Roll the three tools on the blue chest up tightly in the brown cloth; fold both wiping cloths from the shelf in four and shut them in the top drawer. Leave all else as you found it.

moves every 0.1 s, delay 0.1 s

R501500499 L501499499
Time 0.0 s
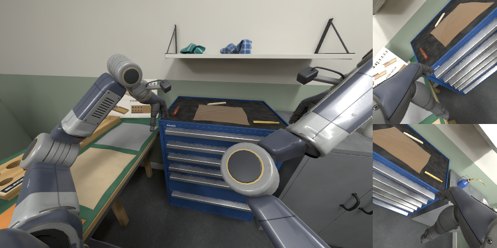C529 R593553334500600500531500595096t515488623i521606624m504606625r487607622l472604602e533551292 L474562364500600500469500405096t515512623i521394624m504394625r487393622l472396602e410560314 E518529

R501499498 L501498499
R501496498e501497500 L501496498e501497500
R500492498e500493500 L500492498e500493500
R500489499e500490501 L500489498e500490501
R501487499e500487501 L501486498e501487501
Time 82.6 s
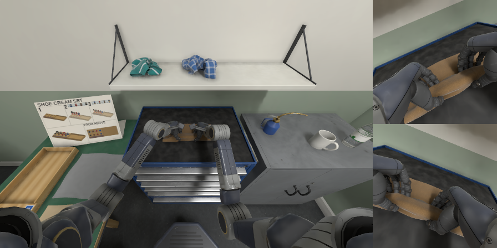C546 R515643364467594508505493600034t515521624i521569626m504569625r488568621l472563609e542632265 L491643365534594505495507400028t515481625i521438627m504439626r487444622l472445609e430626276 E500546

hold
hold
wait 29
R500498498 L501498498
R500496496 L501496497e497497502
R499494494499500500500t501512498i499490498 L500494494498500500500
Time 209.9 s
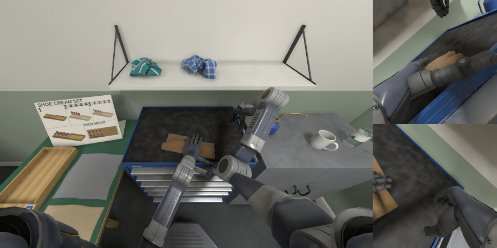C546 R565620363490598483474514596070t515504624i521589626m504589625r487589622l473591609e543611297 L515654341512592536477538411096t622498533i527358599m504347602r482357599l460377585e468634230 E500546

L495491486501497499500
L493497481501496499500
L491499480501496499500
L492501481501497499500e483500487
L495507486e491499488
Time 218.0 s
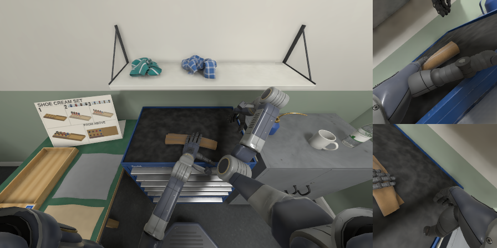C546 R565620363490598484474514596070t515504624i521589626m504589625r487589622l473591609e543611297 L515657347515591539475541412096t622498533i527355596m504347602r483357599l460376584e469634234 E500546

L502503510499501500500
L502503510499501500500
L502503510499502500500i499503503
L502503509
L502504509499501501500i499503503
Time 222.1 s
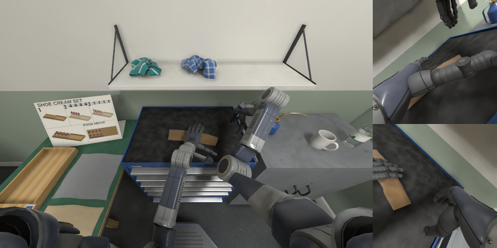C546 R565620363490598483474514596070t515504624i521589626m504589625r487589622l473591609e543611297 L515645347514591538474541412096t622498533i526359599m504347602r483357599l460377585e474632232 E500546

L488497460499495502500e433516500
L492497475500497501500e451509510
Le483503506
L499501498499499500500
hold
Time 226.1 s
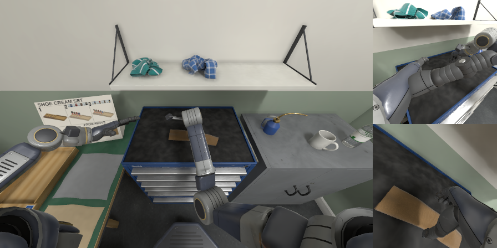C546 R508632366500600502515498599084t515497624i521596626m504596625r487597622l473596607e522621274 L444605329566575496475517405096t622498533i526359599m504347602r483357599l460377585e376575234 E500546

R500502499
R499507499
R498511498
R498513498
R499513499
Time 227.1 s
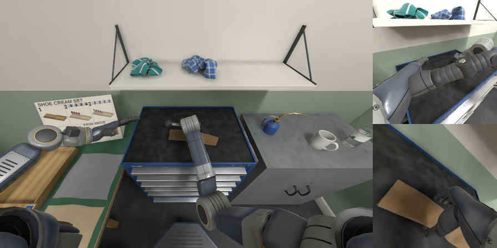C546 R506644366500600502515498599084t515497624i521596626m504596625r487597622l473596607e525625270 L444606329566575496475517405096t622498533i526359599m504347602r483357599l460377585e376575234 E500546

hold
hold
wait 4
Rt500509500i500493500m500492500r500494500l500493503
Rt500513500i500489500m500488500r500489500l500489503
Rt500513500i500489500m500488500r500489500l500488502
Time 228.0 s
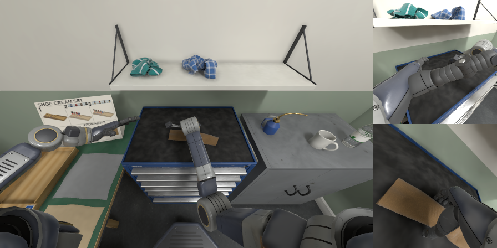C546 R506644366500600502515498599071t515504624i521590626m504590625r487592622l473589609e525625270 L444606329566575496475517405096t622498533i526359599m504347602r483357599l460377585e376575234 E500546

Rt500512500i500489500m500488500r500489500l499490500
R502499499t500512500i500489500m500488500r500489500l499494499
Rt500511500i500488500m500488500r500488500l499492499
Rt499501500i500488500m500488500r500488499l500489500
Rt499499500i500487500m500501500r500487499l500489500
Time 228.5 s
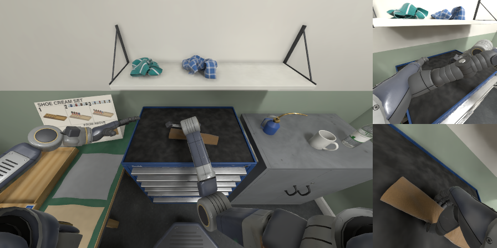C546 R507644366500600502515498599051t516510625i521575626m504576626r487576622l472574609e525625270 L444606329566575496475517405096t622498533i526359599m504347602r483357599l460377585e376575234 E500546

Ri500485499m500503499r500486499l500488500
R500500498t500506500i500496499m500497499r500493500l500498500
Rt500519499i499493498m500492499r501497499
Rt501530497i499489496m500489498r501495498
Rt501532496i499486496m500493498
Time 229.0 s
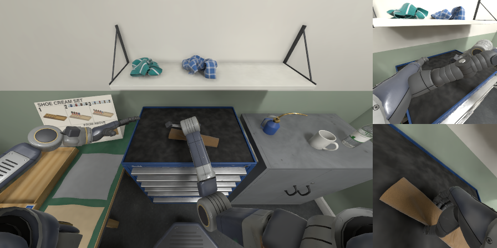C546 R506644366500600502515498599050t516506624i521571626m504571625r487570622l472567609e525625270 L444606329566575496475517405096t622498533i526359599m504347602r483357599l460377585e376575234 E500546

Rt501532495m500493498r501495499
Rt501531495i500486496m501493499l500498500
Rt501525494i500483495m500493499r500498500l500494500
Ri500482496
Rt502525494m500492498l500496500
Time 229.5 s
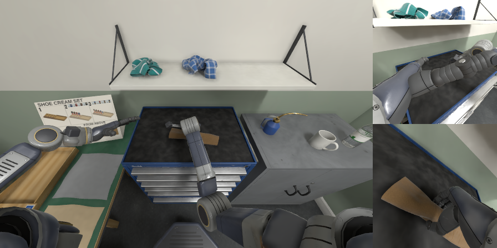C546 R506644366500600502515498599035t515518624i521568626m504566624r488565621l472563609e525625270 L444606329566575496475517405096t622498533i526359599m504347602r483357599l460377585e376575234 E500546

Rt502526494i499482495m501492498l501497500
Rt502527493i499481494m501491498l501497500
Rt502528493i499480494m500490498r500498499
Rl500498500
hold
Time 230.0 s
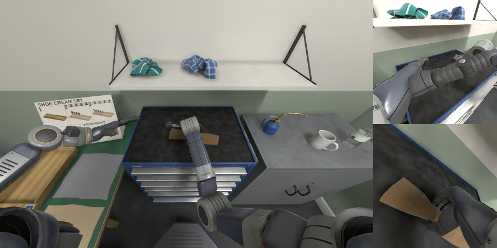C546 R506644366500600502515498599034t515517624i521567626m504565625r488564621l473560610e525625270 L444606329566575496475517405096t622498533i526359599m504347602r483357599l460377585e376575234 E500546

Rt502530493i499480494m501490497r500499500l500498500
hold
Ri499479494
Rt503531492m500489497l500498500
Rr500498500
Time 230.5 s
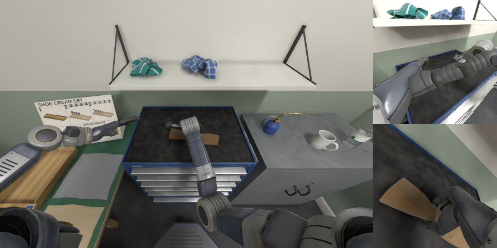C546 R506644366500600502515497599034t515516625i522566627m504565626r487564621l473558610e525625270 L444606329566575496475517405096t622498533i526359599m504347602r483357599l460377585e376575234 E500546

Ri498479493
Rt503532492m500489496
Rr500498500
hold
Ri500478493m501489497l500499500
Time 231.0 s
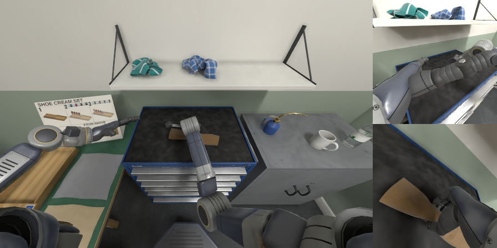C546 R506644366500600503515497599034t515516625i520566627m503564626r487563621l473556610e525625270 L444606329566575496475517405096t622498533i526359599m504347602r483357599l460377585e376575234 E500546

Rr500497499
R502499499
R501496499t502533492m500488496
R501495499 L501499499
R501493499i498478493l500499500
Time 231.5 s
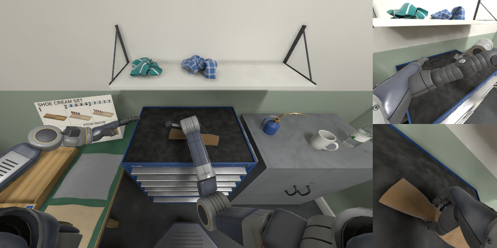C546 R506643366501600502515498599034t515516625i522565627m504564626r487561621l473556610e525624271 L444606329566575496475517405096t622498533i526359599m504347602r483357599l460377585e376575234 E500546

R501492499t503534492
R501493499m501488496
R501493499t503534491i499477492l500499500
R501493499i500476492m501487495l500498500
R501496499t501513496i500491497m500494499l500496499
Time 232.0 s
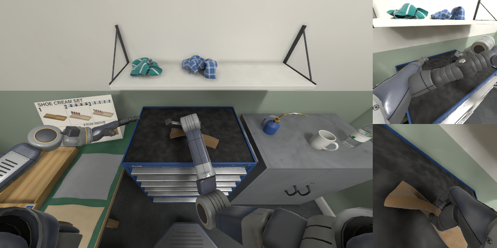C546 R506639366500600502515498599000t517537621i520551623m504553623r487560620l473554610e524623272 L444606329566575496475517405096t622498533i526359599m504347602r483357599l460377585e376575234 E500546

R501498499t500506499i500494499m500498501r500501501
Rl500497500
Rt499504499i500494499m500498500l500497500
Rt499503500
Rt499501500i500496499m500498500
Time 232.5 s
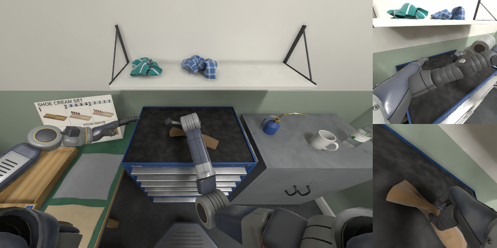C546 R506639366500600502515498599001t516535623i521550625m504551624r487561621l472550609e524623272 L444606329566575496475517405096t622498533i526359599m504347602r483357599l460377585e376575234 E500546

Rt499501500
R501500499t499501500i500497500
Rt499500500i500498500
hold
hold
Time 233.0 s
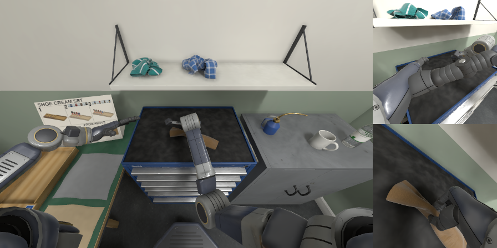C546 R506639366500600502515498599004t516531624i521550626m504550624r487561621l472549609e524623272 L444606329566575496475517405096t622498533i526359599m504347602r483357599l460377585e376575234 E500546

Rm500500501
Rt500502500
hold
hold
Rm500499500
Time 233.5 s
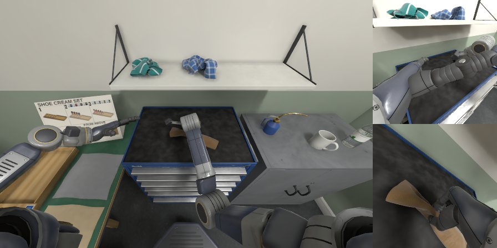C546 R506639366500600502515498599005t515530625i521549625m504550625r487561621l472549609e524623272 L444606329566575496475517405096t622498533i526359599m504347602r483357599l460377585e376575234 E500546

hold
Rt500504499i500497499
R501492499t500512497i499493497m500497498
R501484499501499500500t501521493i499489495m500495497r500498500
R501483499504497500500t502527490i498486494m501493497r501497499
R502487499506496499500m501495498
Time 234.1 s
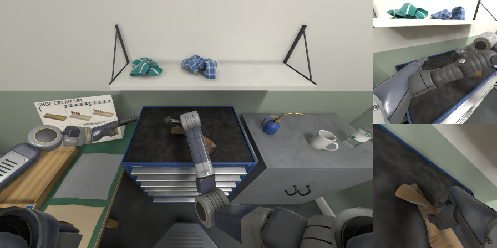C546 R506634366500600505513495599000t515536623i522548625m504547624r487559621l472549609e524623272 L444606329566575496475517405096t622498533i526359599m504347602r483357599l460377585e376575234 E500546

R501489500506495499500r500498499l500499500
R501491502506495500500t503523491i497486493m500494497
R501494503506495500500t503524491
R501497504506496500500
R501498502504498500500
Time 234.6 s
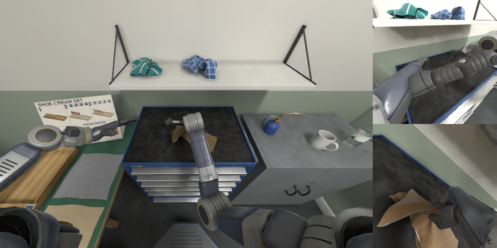C546 R506631368501599516504484599000t515537624i522548625m504547625r487558620l472548609e526625270 L444606329566575496475517405096t622498533i526359599m504347602r483357599l460377585e376575234 E500546

Rt503523490m501493496
R501499499
hold
hold
hold
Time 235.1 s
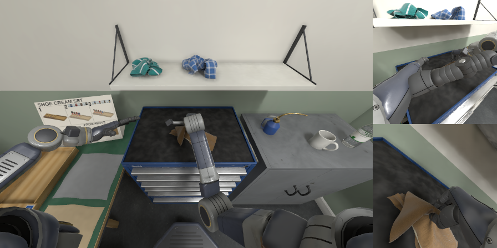C546 R506630369500598518504482598000t515537623i522548625m504547625r487558620l472548609e526625270 L444606329566575496475517405096t622498533i526359599m504347602r483357599l460377585e376575234 E500546

hold
hold
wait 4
Lt497505515i499504505m500502502r500500501
Lt481515545i498512512m500512511r501505506l501501502
Lt456519567i496527521m500527518r502516513l503503504
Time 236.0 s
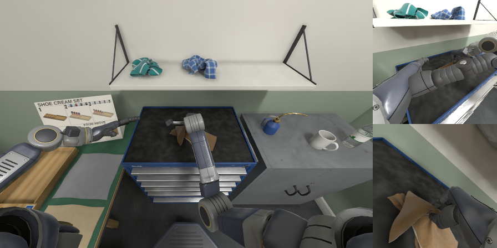C546 R506630369500598518504482598000t515537623i522548625m504547625r487558620l472548609e526625270 L444606329566575496475517405096t618504550i525363604m504350605r483358601l460377585e376575234 E500546

Lt427513568i496529519m500535519r503522516l507509510
Lt413500547i497520512m500532512r503522513l510516514
Li499512506m500521506r502516508l508512511
Lt467494507r502514506
Lt488497501r501509503
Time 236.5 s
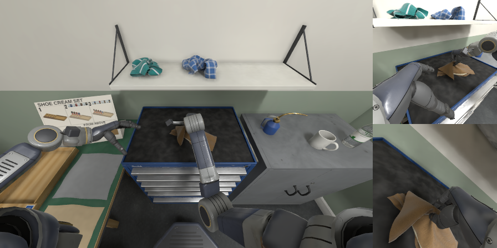C546 R506630369500598518504482598000t515537623i522548625m504547625r487558620l472548609e526625270 L444606329566575496475517405096t520514623i521394624m504392625r487388620l470392600e376575234 E500546

Ll502503502
R503503502498501500500
R504508504497502500500
R505510505496503500500
R504510505496504500500
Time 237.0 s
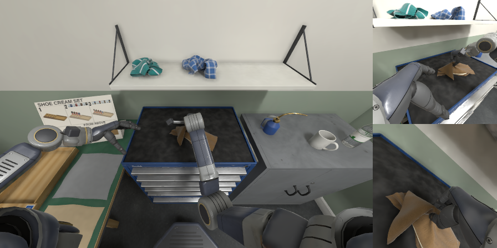C546 R508634370501599513507487599000t515537623i522548625m504547625r487558620l472548609e526624272 L444606329566575496475517405096t515513623i521396625m504393626r487393621l472395602e376575234 E500546

R504510505496504500500
R505510505497503500500
R505510505497503501500t502520492i497487494m501494497e495495505
R504509505497503501500t503521492
R502505502498502501500i497486494
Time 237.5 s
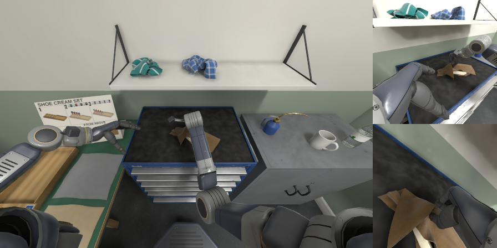C546 R509640373501600506513494599000t515537623i521548625m505547625r487558620l472548609e524622275 L444606329566575496475517405096t515513623i521396625m504393626r487393621l472395602e376575234 E500546

R502501500t503522491
R502499499500500500500i498485493m500493496
Rt503523490
Rt503524490m500492496
hold
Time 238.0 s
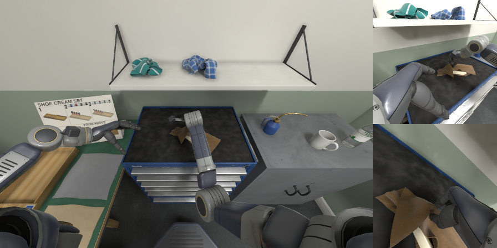C546 R510640374501600505514495599000t514537624i520549625m504547625r487558620l472548609e524622275 L444606329566575496475517405096t515513623i521396625m504393626r487393621l472395602e376575234 E500546

Rt504523490m501493496
Rt503513495i500494498m500502499r500505501l499506501
Rt502495500i501513501m500515501r500511501l498519502
Rt501481501i501524501m499524501r500513501l499526501
Rt501478501i500527499m500521500r500511501
Ri500519499m500513499r500510500l501510499
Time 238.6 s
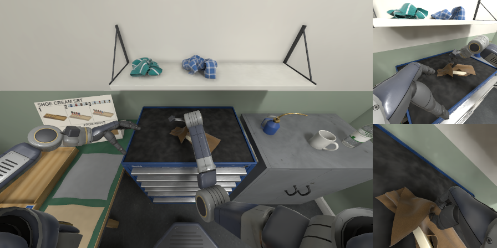C546 R510640374501600505514495599022t515528624i521564626m504565626r487569621l470569611e524622275 L444606329566575496475517405096t515513623i521396625m504393626r487393621l472395602e376575234 E500546

Rt500493500i500508499m500508499l502507498
Rt500499500i500501500m500505500
Rr500501500l501504499
hold
hold
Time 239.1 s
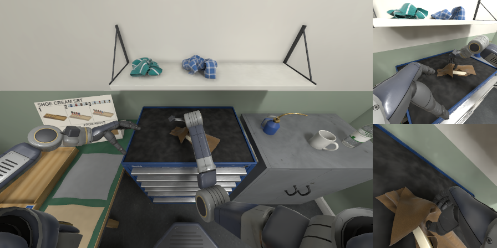C546 R510640374501600505514494599044t515517624i521576625m504576625r487577621l472579609e524622275 L444606329566575496475517405096t515513623i521396625m504393626r487393621l472395602e376575234 E500546

R501498499
R501496499
R501494499
R501492499
R501490499
R501488498
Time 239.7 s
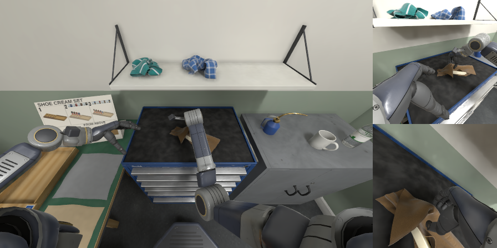C546 R510636374501600505514494599044t515517624i521576625m504576625r487577621l472579609e523621276 L444606329566575496475517405096t515513623i521396625m504393626r487393621l472395602e376575234 E500546

hold
R501497499
R501499499
hold
R501497498t500504500i500496500m500496500r500496500l500495500
R505483495t500505500m500495500r500495500l500494500
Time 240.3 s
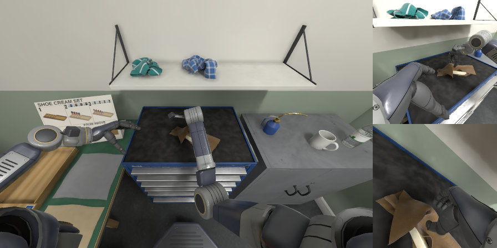C546 R510634373501600505514495599043t515518624i521575625m504575625r487576621l472578609e523620277 L444606329566575496475517405096t515513623i521396625m504393626r487393621l472395602e376575234 E500546

R511471489500500501500t500505500i500496500l500494500
R522479481499499505500t500501500i500499500m500499500r500496500
R531493474499498508500t500509499i500496500m500498500
R534500472499497509500t500502500i500497500
R534501472498498508500t501510498i500495499m500497499
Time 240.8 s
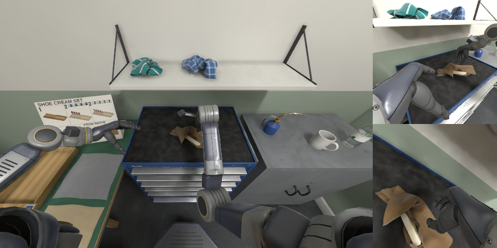C546 R521626363490599505512497599029t515526624i521569625m504570625r487570621l472572609e527624273 L444606329566575496475517405096t515513623i521396625m504393626r487393621l472395602e376575234 E500546

R534501472498499506500t500498500i501500500m500500501
R534500472499498505500i500501500m500500501
R534500472499498505500t499495501
R531501474499499505500
R520501484
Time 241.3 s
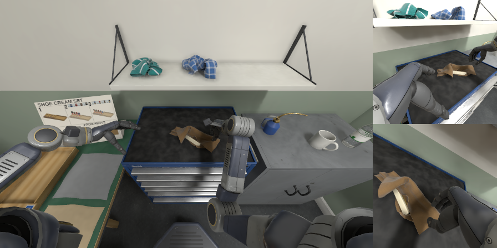C546 R539626348480598503509499600030t515525624i521569625m504570626r487570621l472572609e535630267 L443606329566575496475517405096t515513623i521396625m504393626r487393621l472395602e376575234 E500546

R507500494
hold
hold
hold
hold
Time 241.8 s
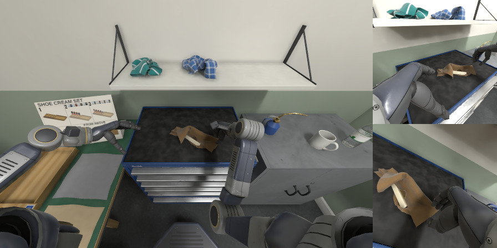C546 R540627347480598502509500600030t515524624i521569625m504570626r487570621l472572609e535630266 L443606329566575496475517405096t515513623i521396625m504393626r487393621l472395602e376575234 E500546

R492500507499505498500t500504500i500496500m500496499r500496500l500496500
R482500516498511496500
R478501518497513495500
R477501517497513494500t501507499i500498500m500498500e481489509
R477502515498513494500t500501500m500499500
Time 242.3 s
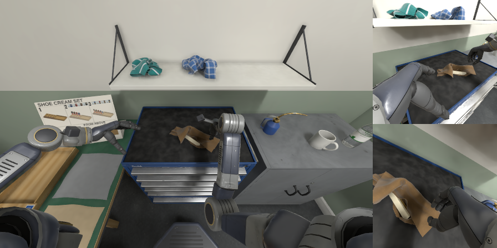C546 R531627354487599501527503596022t515529624i521565625m504566625r487566621l472568609e529626270 L443606329566575496475517405096t515513623i521396625m504393626r487393621l472395602e376575234 E500546

R477503512498514495500t500506499i500497500m500498500
R478503511498514495500t499497500i500500501m500500501
R477506510497513495500i500501500m500501500
R476516509497513496500t500496501m500501500
R478523507497512497500
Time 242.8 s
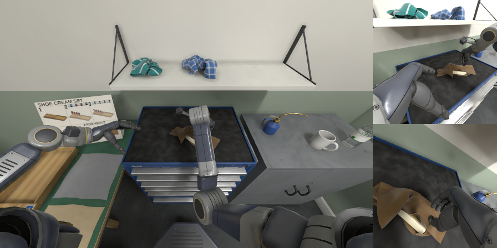C546 R518632361496600497552504585022t515529624i521565625m504565625r487566621l472568609e520620274 L444606329566575496475517405096t515513623i521396625m504393626r487393621l472395602e376575234 E500546

R487519503498507499500
R497511500
R502508499
R502506498
R501503499
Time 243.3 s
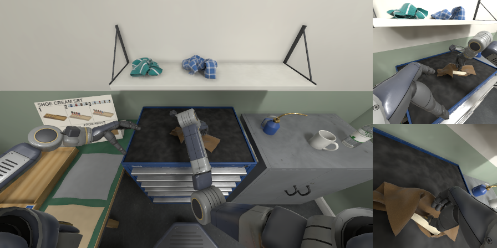C546 R515639362497600495557505582022t515528624i521565625m504565625r487566621l472568609e520620274 L444606329566575496475517405096t515513623i521396625m504393626r487393621l472395602e376575234 E500546

R500501499
hold
hold
hold
R501500498501501500500t500504500i500497500m500496500r500496500l500496500
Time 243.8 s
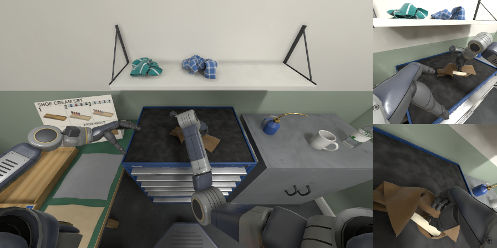C546 R515640362497600496557505582022t515529624i521565625m504565625r487566621l472568609e520620273 L444606329566575496475517405096t515513623i521396625m504393626r487393621l472395602e376575234 E500546

R501500498501501499500t500505500i500496500m500495500l500495500
R500500498501500499500t500505500m500495500r500495500l500495500
R500500498502500499500t500505500i500496500m500495500r500495500l500495500
R500500498t500504500i500496500m500495500l500495500
R501500498501500499500t500504500i500496500m500495500r500495500l501495500
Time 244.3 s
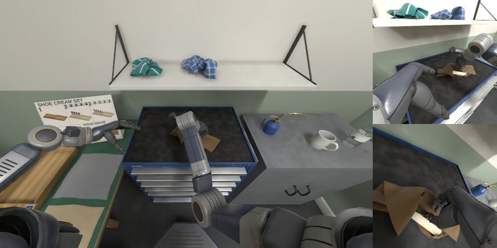C546 R514640362499600498558502582009t515536624i521560625m504558625r487559621l472561609e520621272 L444606329566575496475517405096t515513623i521396625m504393626r487393621l472395602e376575234 E500546

R501500498t500504500i500496500m500495500r500495500l501495500
Rt500504500i500496500m500495500r500495500l500495500
Rt500505500i500496500m500495500r500495500l500495500
Rt500505500i500495500m500495500r500495500l500495500
Rt500506500i500495500m500494500r500495500l500495500
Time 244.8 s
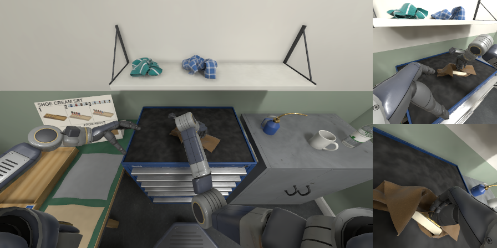C546 R514640361499600498558502582000t515540625i521555626m504551626r487552622l472553609e521622272 L444606329566575496475517405096t515513623i521396625m504393626r487393621l472395602e376575234 E500546

Rt500507499i500494499r500495500l500496500
Ri500493498
Rt500508497i500495498m501496498
Rt501517494i499491497m501494497
Rt502524490i498487495m501492495
Rt502526489i498486494
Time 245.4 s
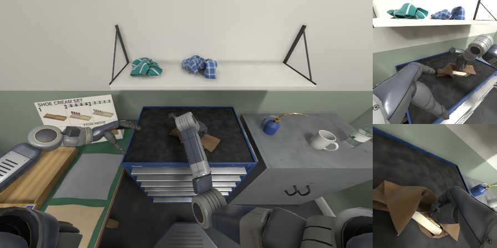C546 R514640361499600498558502582000t515541625i520552626m504549626r487547622l472549609e521622272 L444606329566575496475517405096t515513623i521396625m504393626r487393621l472395602e376575234 E500546

hold
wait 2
R502494500
R503489501
R503487502
R503488502
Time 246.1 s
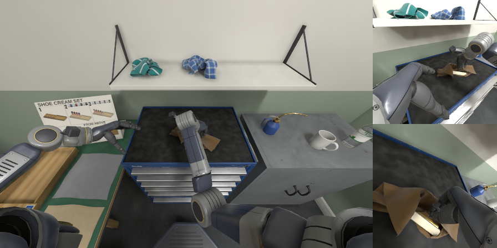C546 R515637362499600498558502582000t515542625i520553626m504549626r487547622l472549609e520620273 L444606329566575496475517405096t515513623i521396625m504393626r487393621l472395602e376575234 E500546

R502488501
R502488501
R502492500
hold
hold
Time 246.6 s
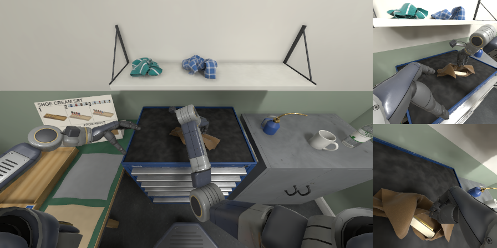C546 R515632363499600498558502582000t515542625i520553626m504549626r487547622l472549609e519619275 L444606329566575496475517405096t515513623i521396625m504393626r487393621l472395602e376575234 E500546

hold
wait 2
R501487501503498498500
R501474504507496496500
R502470507508495496500
R502473509508494495500
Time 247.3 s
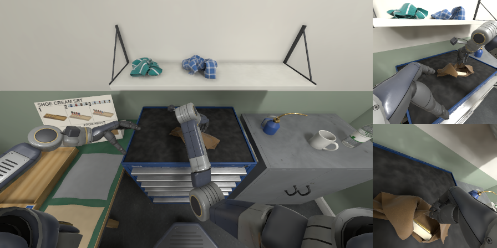C546 R515625365503600505554494584000t515542625i520553626m504549626r487547622l472549609e518618277 L444606329566575496475517405096t515513623i521396625m504393626r487393621l472395602e376575234 E500546

R502474511509494495500
R502476512510494495500
R502479515511493494500
R502482516511493495500e502501501
R502489509507495497500
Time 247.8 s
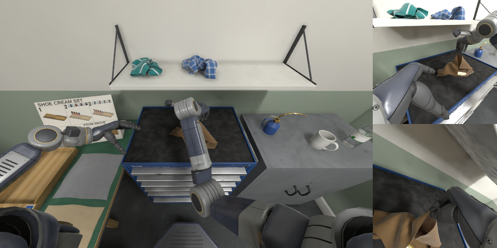C546 R516612373512596524542473587000t515542625i520553626m504549626r487547622l472549609e520617279 L444606329566575496475517405096t515513623i521396625m504393626r487393621l472395602e376575234 E500546

R501496502
hold
hold
hold
hold
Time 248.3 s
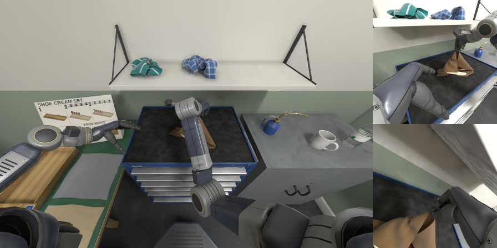C546 R517610375513595528538469587000t515542625i520553626m504549626r487547622l472549609e520617278 L444606329566575496475517405096t515513623i521396625m504393626r487393621l472395602e376575234 E500546

hold
hold
hold
hold
hold
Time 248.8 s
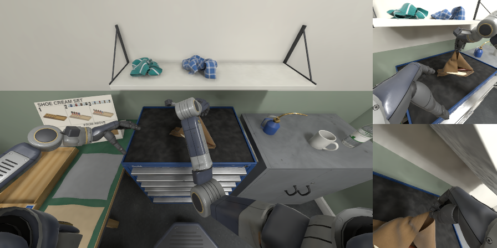C546 R517610375513595528538469587000t515542625i520553626m504549626r487547622l472549609e520617278 L444606329566575496475517405096t515513623i521396625m504393626r487393621l472395602e376575234 E500546

hold
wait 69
L507510514500501505500t500488502i500507501m500508500r500508500l500506503e497491523
L513520529500502509500t500484502i500512501m500513500r500513500l500509505e496485543
L517524534499502511500t500485501r500512500
L519524533499501512500t500490500m500511500r500512500l501506503
